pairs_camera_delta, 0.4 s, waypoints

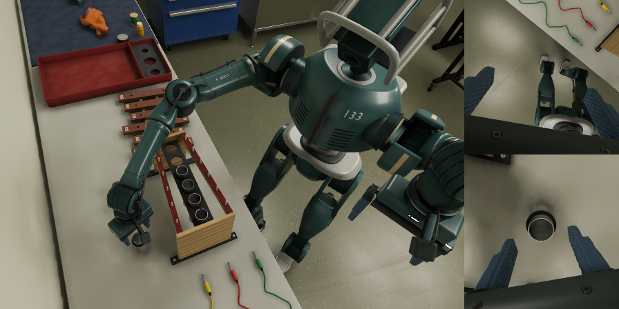R -278 227 925, -10 59 80, -63 59 -51, 62. L 269 142 560, -10 59 80, -76 -57 32, 110. Base. Camera 1029, 10 -59 -80

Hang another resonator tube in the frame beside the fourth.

R: position x=-5 y=+21 z=+32 rotation rx=+0.0 ry=+0.3 rz=+0.4 grip=-12 | L: position x=+0 y=+0 z=+0 | base forward=+0 left=+0 turn_left=+0.0
